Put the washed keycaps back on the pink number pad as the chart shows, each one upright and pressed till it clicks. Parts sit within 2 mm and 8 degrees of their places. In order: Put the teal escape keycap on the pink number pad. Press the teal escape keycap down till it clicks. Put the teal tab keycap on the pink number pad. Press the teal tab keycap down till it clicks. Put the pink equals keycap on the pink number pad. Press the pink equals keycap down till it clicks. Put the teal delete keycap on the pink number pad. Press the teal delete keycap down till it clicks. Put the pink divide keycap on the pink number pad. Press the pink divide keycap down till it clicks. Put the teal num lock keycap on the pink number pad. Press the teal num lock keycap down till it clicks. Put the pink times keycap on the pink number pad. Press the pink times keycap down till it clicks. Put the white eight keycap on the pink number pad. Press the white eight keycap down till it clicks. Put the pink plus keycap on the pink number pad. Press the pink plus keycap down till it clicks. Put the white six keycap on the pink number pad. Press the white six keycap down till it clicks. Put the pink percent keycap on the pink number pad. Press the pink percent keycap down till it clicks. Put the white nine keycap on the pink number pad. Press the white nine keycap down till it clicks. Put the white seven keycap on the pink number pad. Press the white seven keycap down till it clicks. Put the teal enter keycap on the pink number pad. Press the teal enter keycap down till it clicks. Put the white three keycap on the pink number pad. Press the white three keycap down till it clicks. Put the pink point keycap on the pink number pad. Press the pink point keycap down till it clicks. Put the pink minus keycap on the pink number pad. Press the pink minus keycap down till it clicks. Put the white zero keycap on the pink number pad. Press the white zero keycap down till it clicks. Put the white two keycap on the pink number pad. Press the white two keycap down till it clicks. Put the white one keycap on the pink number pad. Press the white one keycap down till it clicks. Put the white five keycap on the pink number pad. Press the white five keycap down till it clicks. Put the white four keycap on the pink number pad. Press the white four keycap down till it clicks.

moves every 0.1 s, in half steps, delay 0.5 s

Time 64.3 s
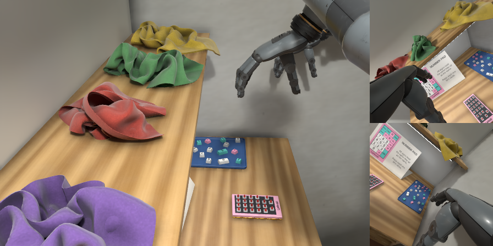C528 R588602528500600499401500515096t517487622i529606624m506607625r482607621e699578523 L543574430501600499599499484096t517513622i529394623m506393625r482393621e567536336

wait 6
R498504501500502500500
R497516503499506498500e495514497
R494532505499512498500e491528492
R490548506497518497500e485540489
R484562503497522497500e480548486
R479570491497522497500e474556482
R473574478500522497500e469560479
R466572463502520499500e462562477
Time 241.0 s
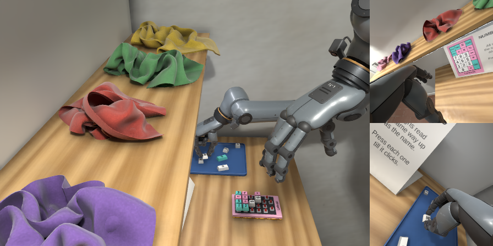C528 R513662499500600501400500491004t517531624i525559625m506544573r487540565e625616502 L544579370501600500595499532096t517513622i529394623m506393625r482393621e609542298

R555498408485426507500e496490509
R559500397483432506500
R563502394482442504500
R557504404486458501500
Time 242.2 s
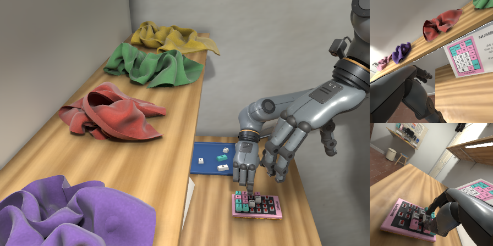C528 R541662452497597474465475410004t517531624i525559625m506544573r487540565e632609510 L544579370501600500595499532096t517513622i529394623m506393625r482393621e609542298

R500514498500506500500
R500518500500504500500
R500514500
R500508500
hold
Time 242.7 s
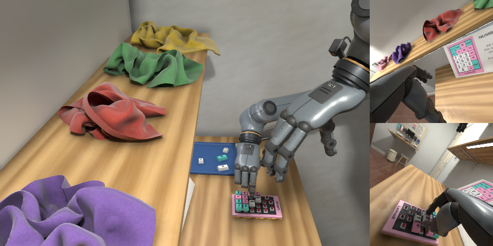C528 R541663451497597474464475410004t517531624i525559625m506544573r487540565e632609510 L544580370501600500595499532096t517513622i529394623m506393625r482393621e609542298

hold
hold
Rt501501500i500499500
Rt500501500i500501500
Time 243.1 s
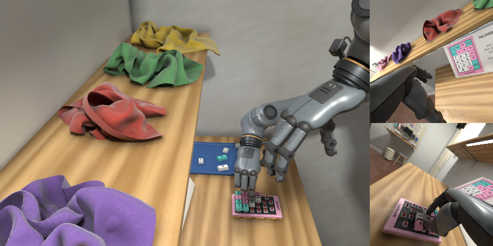C528 R541666451497597474463475411004t517531624i525559625m506544573r487540565e633610509 L544579370501600500595499532096t517513622i529394623m506393625r482393621e609542298

Rt500499500
Rt500498500i500502500
Rt500497500i500502500
Rt500495500i500503500
Rt500494500i500504500
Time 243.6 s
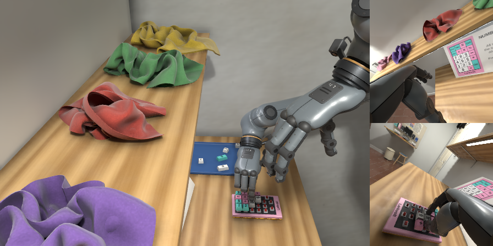C528 R541666451497597474463475411004t517531624i525559625m506544573r487540565e633610509 L544579370501600500595499532096t517513622i529394623m506393625r482393621e609542298

Rt500494500
Rt500495500i500503500
Ri500502500
hold
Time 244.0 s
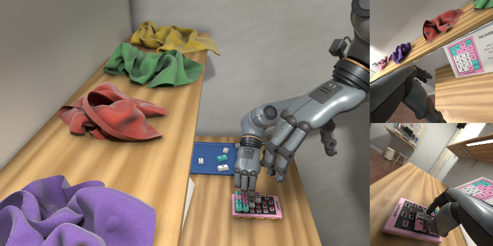C528 R541666451497597474463475411006t517530623i525561625m506544573r487540565e633610509 L544580370501600500595499532096t517513622i529394623m506393625r482393621e609542298

R500498500
R500490498t500500501
R500478498502500500500
R497476488504500499500t500503500m500500501r500500501
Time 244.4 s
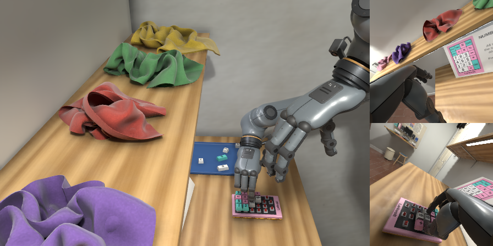C528 R541666451497597474463475411014t517524623i525565625m506544573r487540565e633610509 L544579370501600500595499532096t517513622i529394623m506393625r482393621e609542298

R494486475506500499500t500504500
R494500473i500499500m500500502r500500502
R497512484502500502500
R499522496
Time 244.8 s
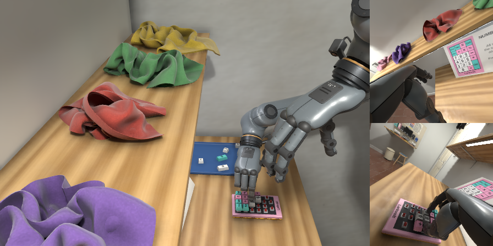C528 R541663451497597475463476410015t517524624i525566625m506544573r487540565e633609510 L544580370501600500595499532096t517513622i529394623m506393625r482393621e609542298

R500530502
R502534502
R500532498t499499500
hold
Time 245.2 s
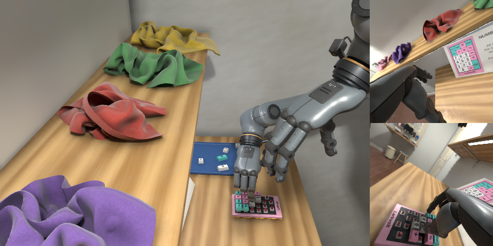C528 R540663447497597478463478410011t517527624i525565625m506544575r487540566e630610509 L544580369501600500595499532096t517513622i529394623m506393625r482393621e609542298

R499530494t498496501
Rt498495502
R501516496t497495502 L493502497
R499492496t497495502
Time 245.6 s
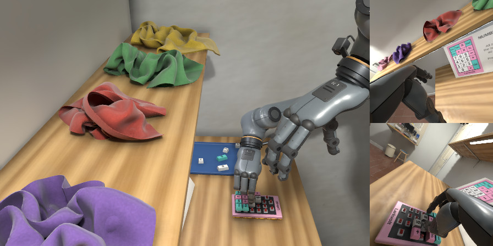C528 R540664447497598479463479410007t518531622i525565625m506544575r487540567e630610509 L545579370500600500595500532096t517513622i529394623m506393625r482393621e609542298

R495478503t498494502
R491476516500500500500 L497500503
R486484538506498499500t501500500
R472488568512496499500t501503499
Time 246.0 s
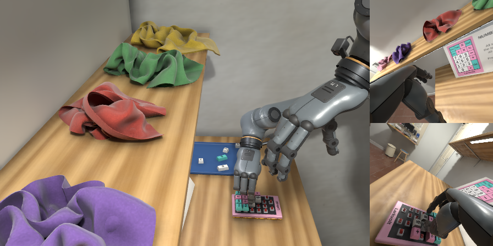C528 R541664447497598479463480409008t517530623i525565625m506544575r487540567e630610509 L545579370500600500595500532096t517513622i529394623m506393625r482393621e609542298

R457492591518494498500t501503499
R442496611522494497500
R435498623522494497500
R431502626518492498500 L500500500
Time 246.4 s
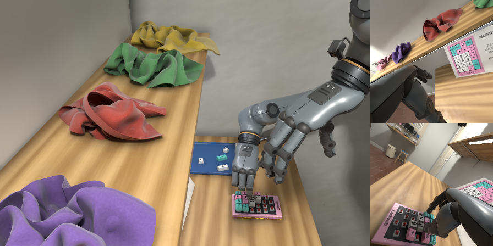C528 R538660452498598482464482408012t516525624i525565625m506544575r487540567e628608511 L544579369501600500595499532096t517513622i529394623m506393625r482393621e609542298

R431506622512492499500
R431510622506492501500
R432516611502492500500 L500500498
R441522593502494500500
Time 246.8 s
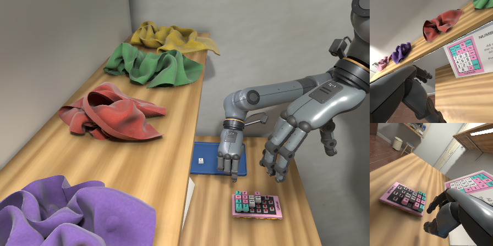C528 R527659474500600495467495406010t516528624i525565625m506544575r487540567e618602515 L544580370501600500595499532096t517513622i529394623m506393625r482393621e609542298

R455522565502496500500
R474518539
R487512517502498502500
R497506507
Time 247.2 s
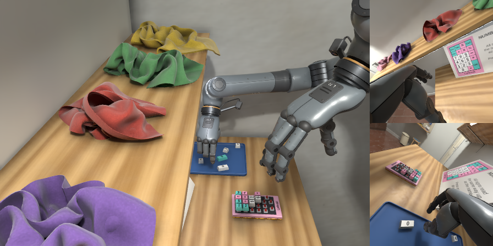C528 R512662500500600499473499404010t516528624i525565625m506544575r487540567e600598512 L544579370501600500595500532096t517513622i529394623m506393625r482393621e609542298

hold
hold
hold
R503510495
